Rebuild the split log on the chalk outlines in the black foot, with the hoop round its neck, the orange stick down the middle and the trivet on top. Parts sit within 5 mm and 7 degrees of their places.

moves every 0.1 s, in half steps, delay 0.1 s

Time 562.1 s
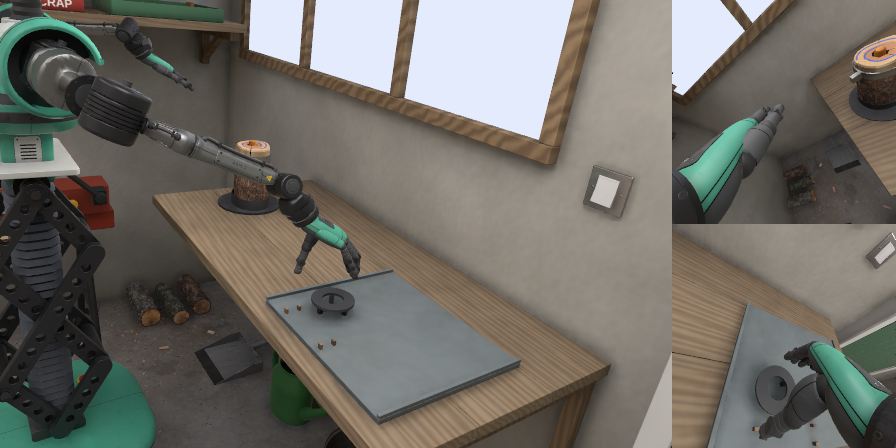C522 R509637514499600501598500521096t515488623i521604625m504607625r488607621l472603603e414553477 L368587698500600500424500435030t555396574i527357597m504346602r482355597l460377585e264545685

hold
hold
hold
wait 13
R500500500
R504508501
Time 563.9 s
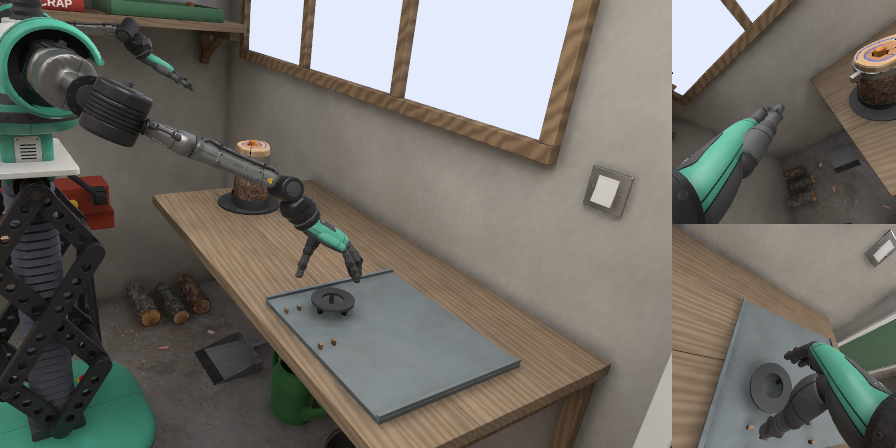C522 R509637514500600501598500521096t515488623i521604625m504607625r488607621l472603603e414553478 L368587698500600500424500435030t555396574i527357597m504346602r482355597l460377585e264545685

R510518500498500499500
R516530502
R519540501
R516542502
R510538500
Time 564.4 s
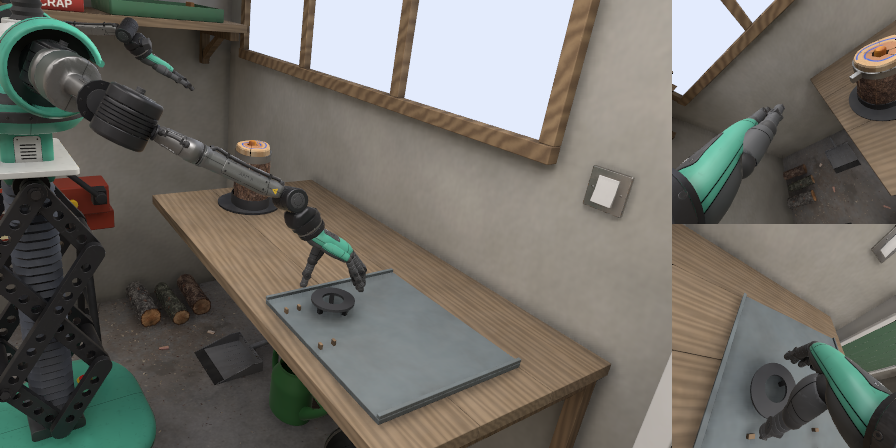C522 R513645514500600500598500521096t515488623i521604625m504607625r488607621l472603603e418557482 L368587698500600500424500435030t555396574i527357597m504346602r482355597l460377585e264545685

R504534501
R503530500
R500524500
R500518500
hold
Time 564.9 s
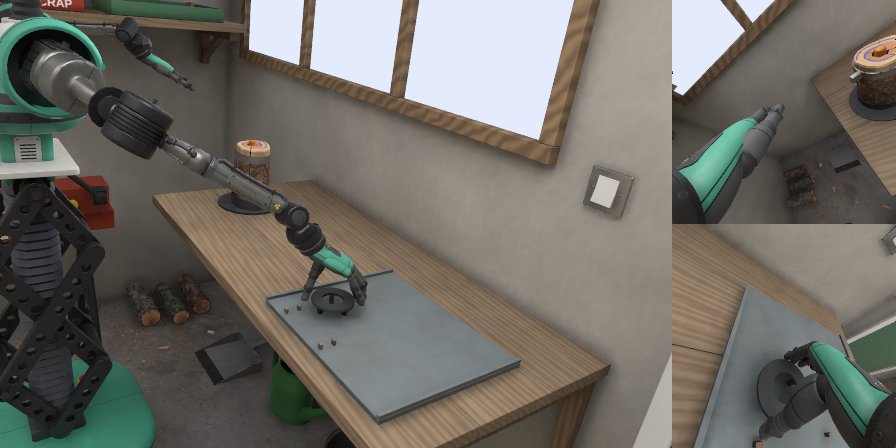C522 R513652514500600500598500521096t515488623i521604625m504607625r488607621l472603603e420560486 L368587698500600500424500435030t555396574i527357597m504346602r482355597l460377585e264545685

hold
hold
Rt500510502i500494501m500494500r500494500l500496502
R500500500i500489501m500489500r500488500
Rt500509501i500494501m500488500r500489500l500495502
Rt500501500i500505498m500495500r500495500l500497502
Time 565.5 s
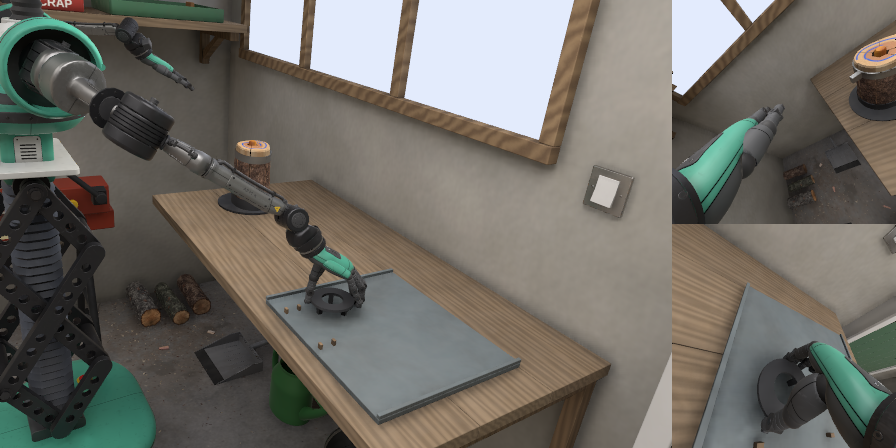C522 R513652514500600500598500521087t515495624i521597626m504597625r488597621l473596606e420560486 L368587698500600500424500435030t555396574i527357597m504346602r482355597l460377585e264545685

Rt500504501i500501500
Rt500515502i500495501m500498500r500498500
Rt500525502i500487502m501495500r500496501
Rt500526501i500488502m501493500r500495501
Rt500525500i500487501m500492500l500499501
hold
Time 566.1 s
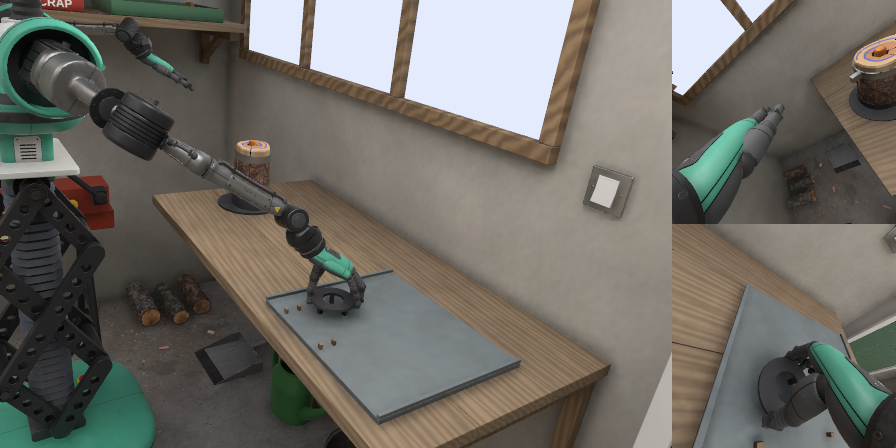C522 R513652514500600500598500521082t516499625i521598626m504596625r487597621l472595607e420560486 L368587698500600500424500435030t555396574i527357597m504346602r482355597l460377585e264545685

hold
hold
hold
R500490500
R499478502
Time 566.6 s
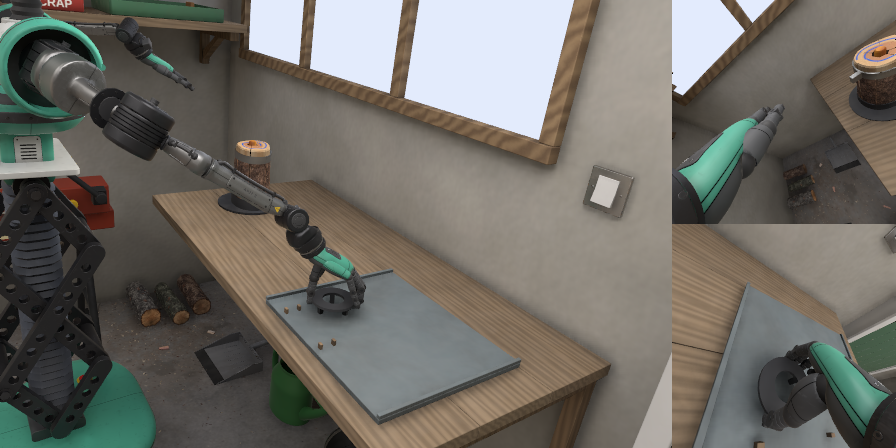C522 R513652514500600500598500521082t516500625i521597625m504595625r487597622l473592608e420560486 L368587698500600500424500435030t555396574i527357597m504346602r482355597l460377585e264545685

R494460511
R488450523
R478444551
R468448573500498500500
R461450590t498524500r502495500
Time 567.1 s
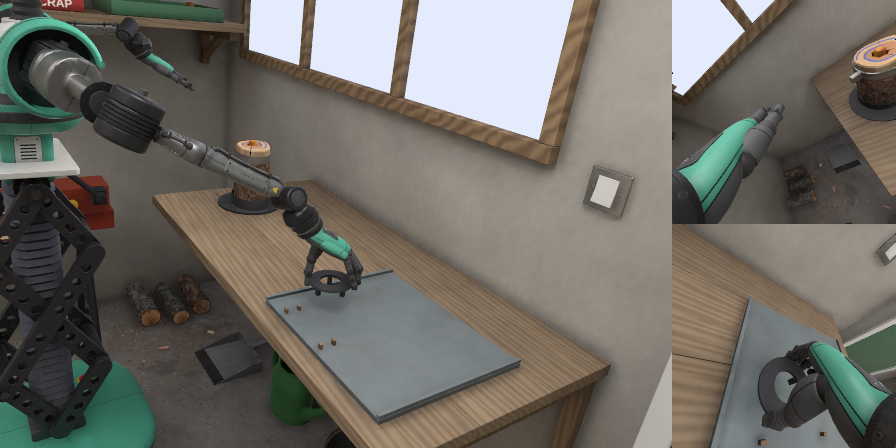C522 R509641523500600500598500521082t516500625i521597625m504595625r487597622l473592608e417555481 L368587698500600500424500435030t555396574i527357597m504346602r482355597l460377585e264545685

R456454597
R456454600500498500500
R456454600
R456456600499496502500
R455456598
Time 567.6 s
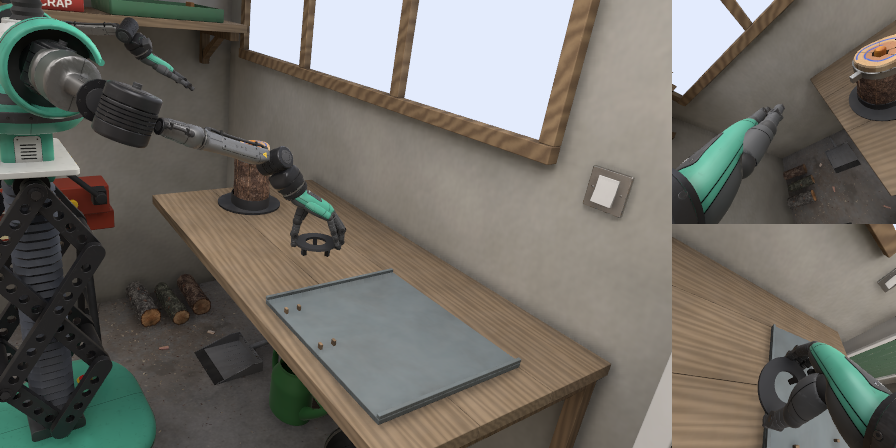C522 R498630547500600500597500523082t515500625i521597625m504595625r488597621l473592608e418554482 L368587698500600500424500435030t555396574i527357597m504346602r482355597l460377585e264545685

R456454600502496501500e523498527
R456454600e525496531
R456454600e527496535
R454456600500498500500
R455454598
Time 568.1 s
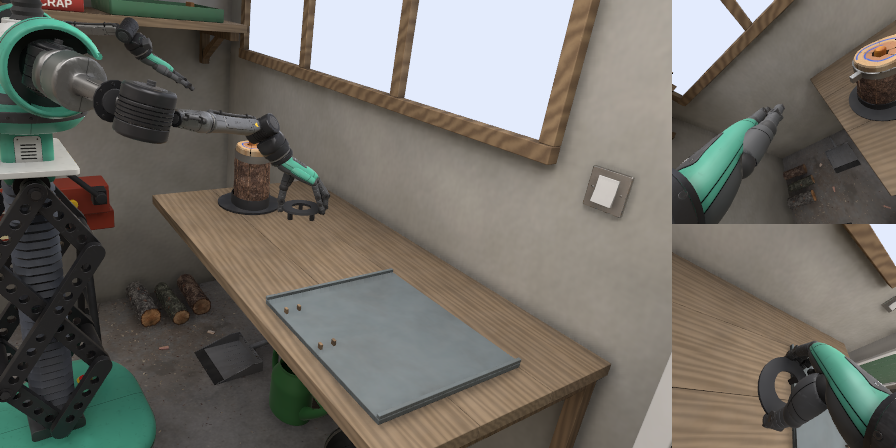C522 R487619572500600500597500525082t515500625i521597625m504595625r488597621l473592608e424554490 L368587698500600500424500435030t555396574i527357597m504346602r482355597l460377585e264545685

R456454600500496500500
R456454600
R456454600t500523500r501494501
R455454598500498500500e529494571
R455454598500496500500e527488577
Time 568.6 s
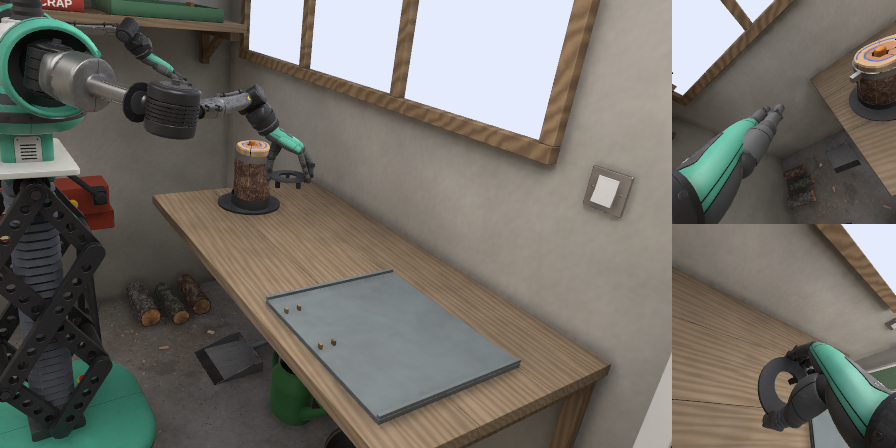C522 R476608597501600500596500527082t515499625i521597625m504595625r488597621l473592608e432554505 L368587698500600500424500435030t555396574i527357597m504346602r482355597l460377585e264545685

R455454598e524488582
R455456598e520488587
R456456600502498501500
R455464601
R454474603500496500500
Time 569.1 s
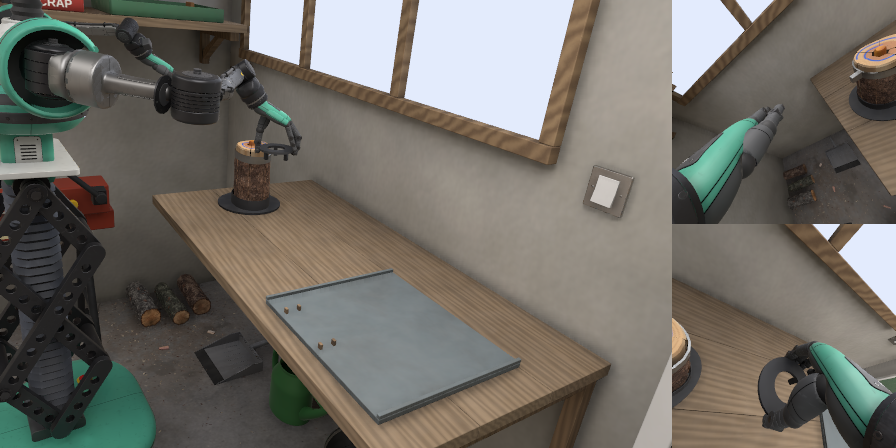C522 R464597622500600500596500529082t516499625i521597625m504595625r488597622l473592608e436552527 L368587698500600500424500435030t555396574i527357597m504346602r482355597l460377585e264545685

R453486604
R453494604e488494598
R452496606501498498500e480494602
R452498606501496498500e472494601
R451500603e465496598
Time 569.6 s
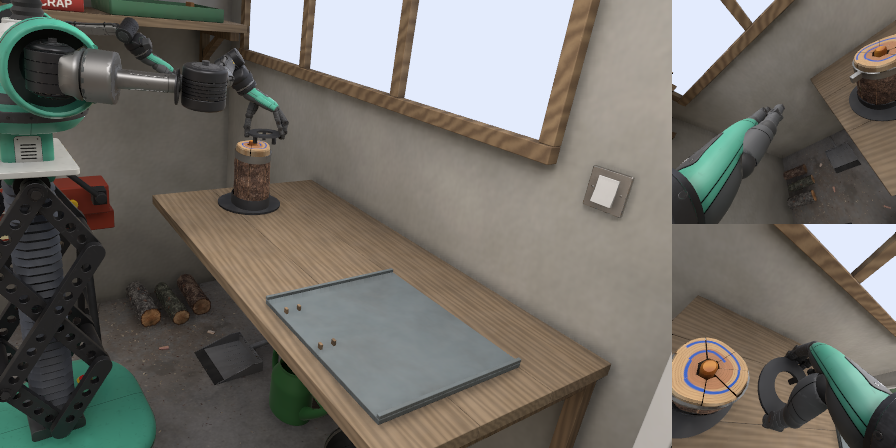C522 R452596648500600499595500532082t516499625i521597625m504595625r488597622l473592608e433551554 L368587698500600500424500435030t555396574i527357597m504346602r482355597l460377585e264545685

R454498600
R457496592503498500500
R468498571
R480498545500498500500
R492498521
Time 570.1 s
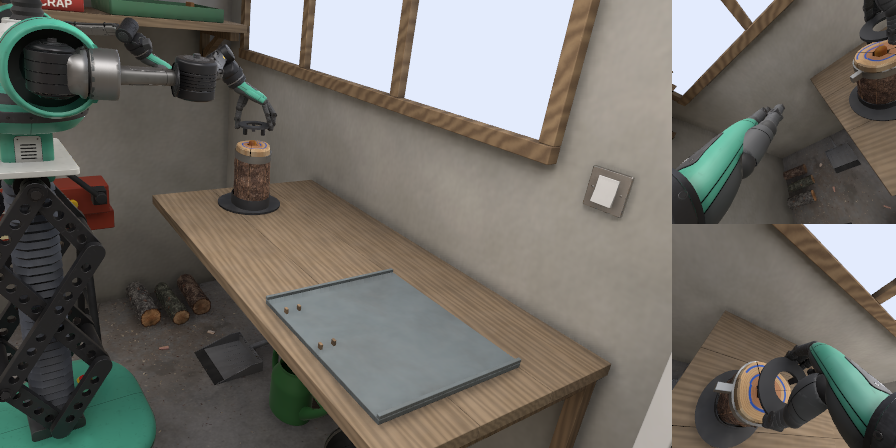C522 R443596669500600499594500533082t516499625i521597625m504595625r488597622l473592608e423550573 L368587699500600500424500435030t555396574i527357597m504346602r482355597l460377585e264545685

hold
hold
hold
hold
R498504499
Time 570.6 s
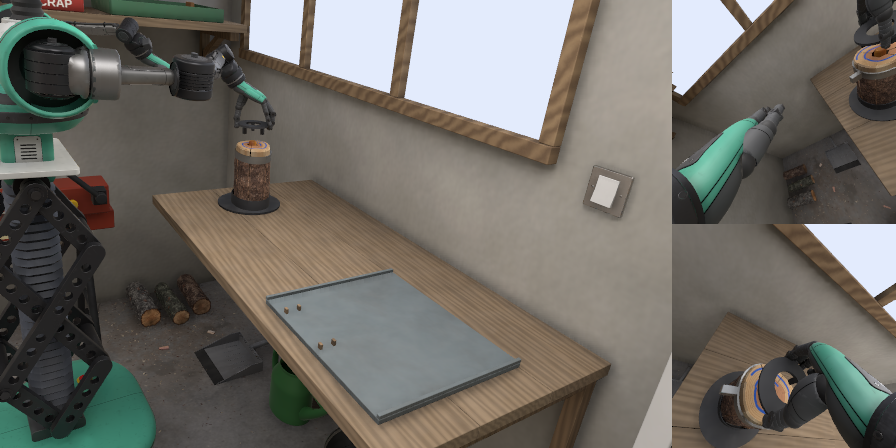C522 R443596669500600499594500533082t516499625i521597625m504595625r488597622l473592608e422550574 L368587698500600500424500435030t555396574i527357597m504346602r482355597l460377585e264545685

R498514496
R499524494
R501528496
R501522496t501524500i499487502m501493500r500495501
R500514497
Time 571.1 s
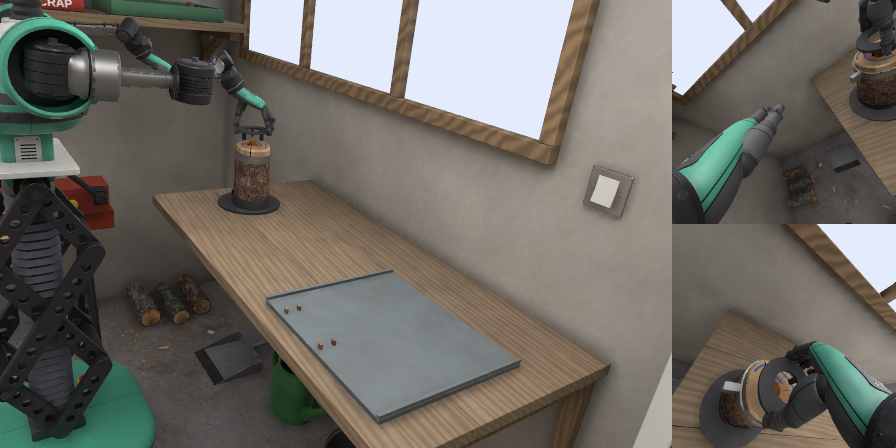C522 R442602669500600500594500533082t516499625i521597625m504595625r488597622l473592608e422553573 L368587698500600500424500435030t555396574i527357597m504346602r482355597l460377585e264545685

hold
R500500500
hold
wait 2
R500500497
R500502497t499523501r501496500
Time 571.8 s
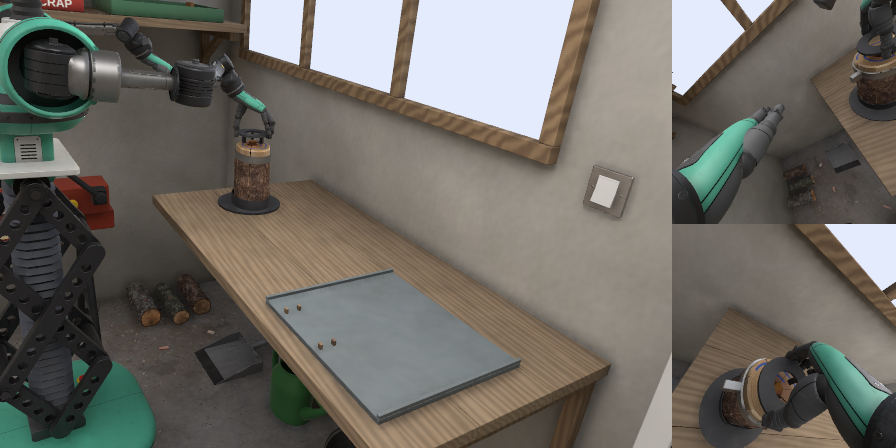C522 R442603669500600500594500533082t517499625i521597626m504595625r487597622l473592608e422554573 L368587699500600500424500435030t555396574i527357597m504346602r482355597l460377585e264545685

R500508497
R500510500
R500508500
R500504500
hold
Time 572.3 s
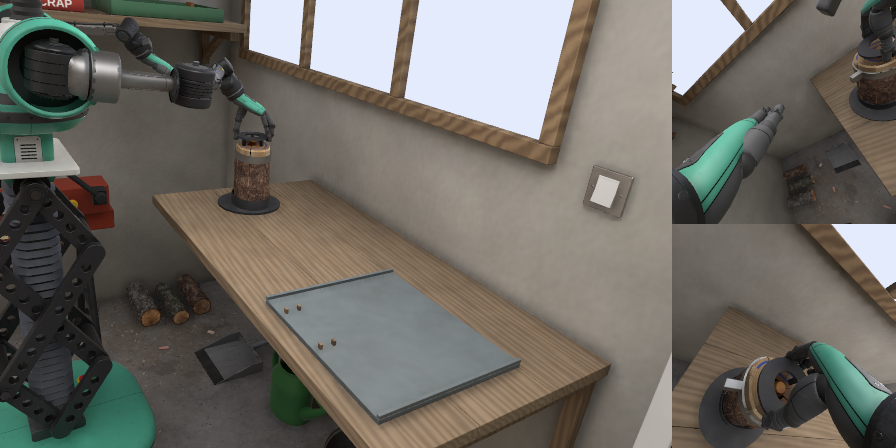C522 R443605669500600500594500533082t516499625i521597626m504594625r487597622l473592608e422555573 L368587698500600500424500435030t555396574i527357597m504346602r482355597l460377585e264545685

hold
R498502499t499512501i500494501m500497500r501498500l500501500
Rt501500500i500499500m500499500r500499500l500501500
Rt500499500i500501500m500501500r500501500
Rt500499500i500502500m500502500r500502500l500501499
Rt500499501i500501501m500503500r500503500l500503499
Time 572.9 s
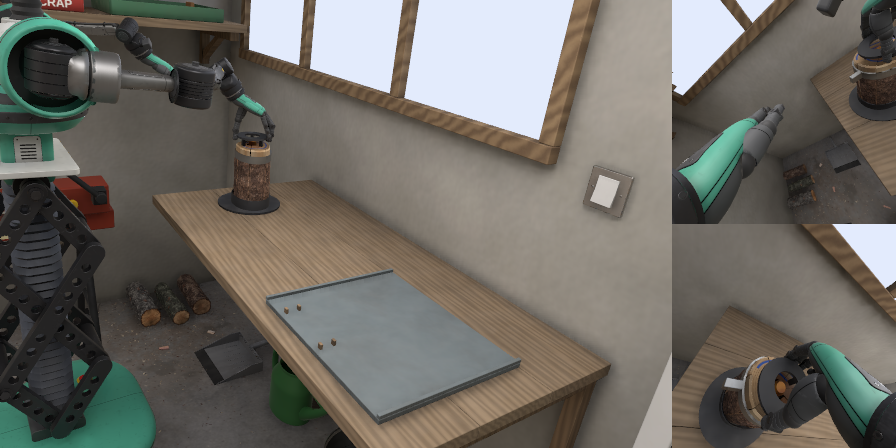C522 R443605668500600500594500533087t516496624i521599625m504596625r487598622l473592608e422555573 L368587698500600500424500435030t555396574i527357597m504346602r482355597l460377585e264545685

Rt500498501m500503500r500503500l500504498
Rt500494499i500505499m500508500r500506500l499510495
Rt499494498i500505498l499510495
Ri500506498r500504500
Rt499498499i500505498
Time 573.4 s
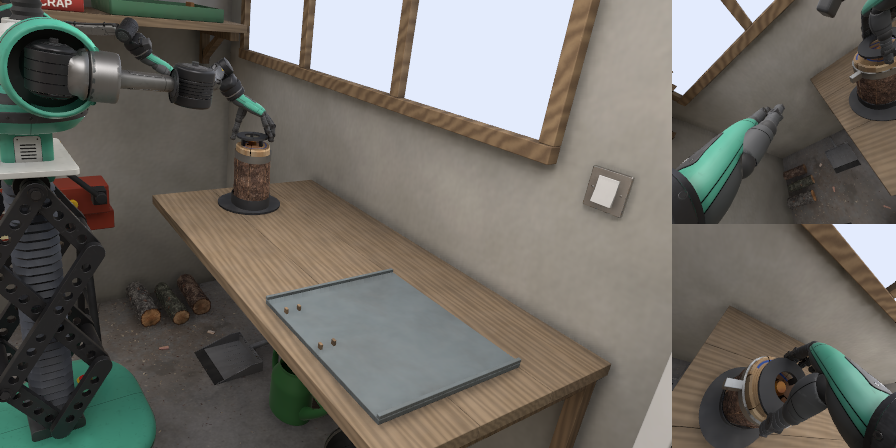C522 R442605668500600500594500533096t516489623i521604625m504604626r487605622l473600604e422555573 L368587698500600500424500435030t555396574i527357597m504346602r482355597l460377585e264545685

hold
Ri500499500
R500494500m500501500
R500486500
R498472499i500503499r500501500l499503499e503480500
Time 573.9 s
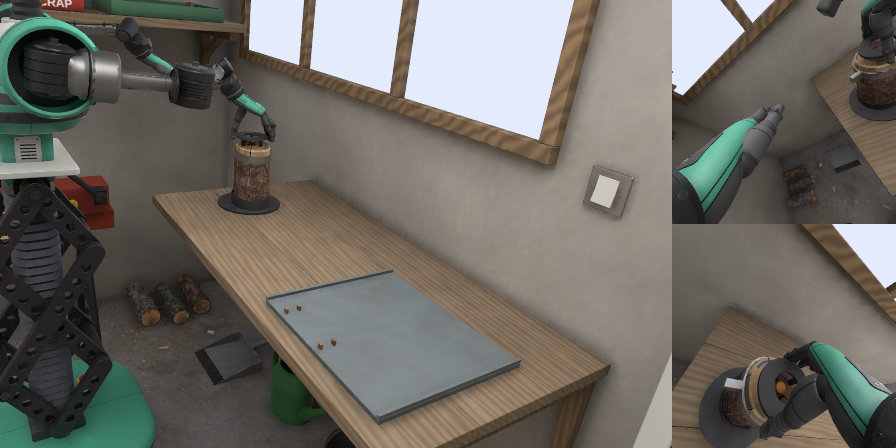C522 R443604669500600500594500533096t515489623i521601626m504605626r487606622l472602604e422555573 L368587698500600500424500435030t555396574i527357597m504346602r482355597l460377585e264545685

R497456498
R493442492t500499500m500501500r500501500
R487432488
R482428484
R476428482
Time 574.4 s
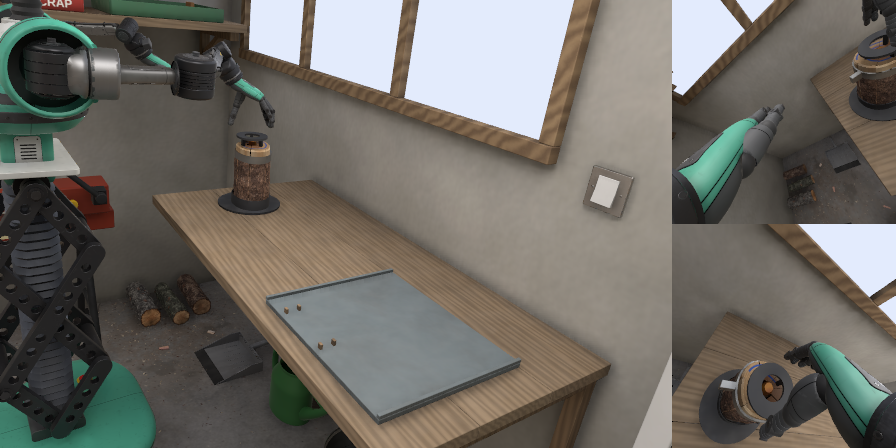C522 R440590666500600500594500533096t515487623i521604625m504606626r487607622l471604602e424548572 L368587698500600500424500435030t555396574i527357597m504346602r482355597l460377585e264545685

R477440483500500500500
R484454488
R492474491e503482492
R495488496
hold
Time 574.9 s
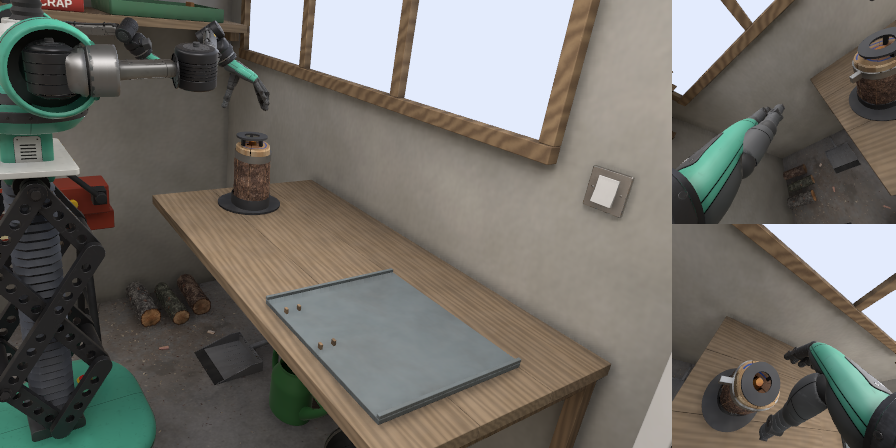C522 R437580663501600500594500533096t515488623i521604625m504606626r487607622l471604602e425543570 L368587698500600500424500435030t555396574i527357597m504346602r482355597l460377585e264545685

hold
hold
hold
hold
hold
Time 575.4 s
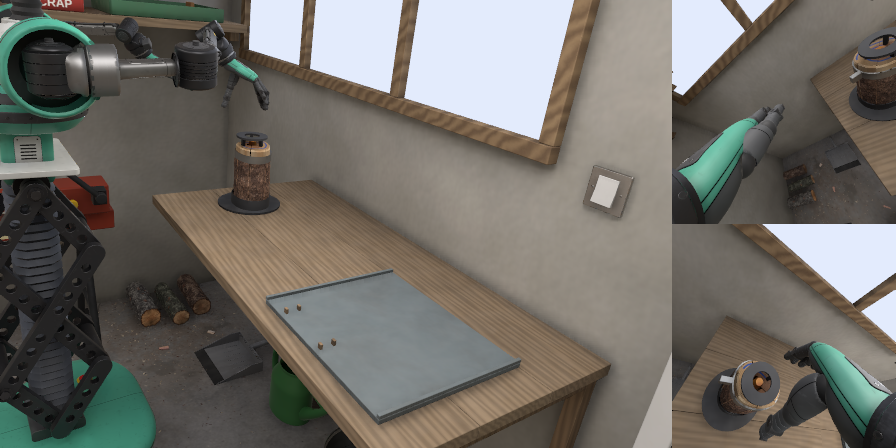C522 R437580664500600500594500533096t515488623i521604625m504606626r487607622l471604602e425543570 L368587698500600500424500435030t555396574i527357597m504346602r482355597l460377585e264545685

hold
hold
hold
hold
hold
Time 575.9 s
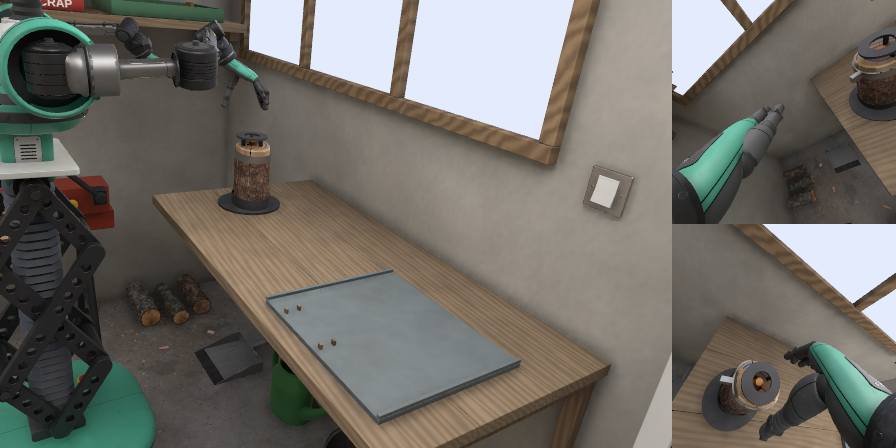C522 R437581664500600500594500533096t515488623i521604625m504606626r487607622l471604602e425543570 L368587698500600500424500435030t555396574i527357597m504346602r482355597l460377585e264545685

done
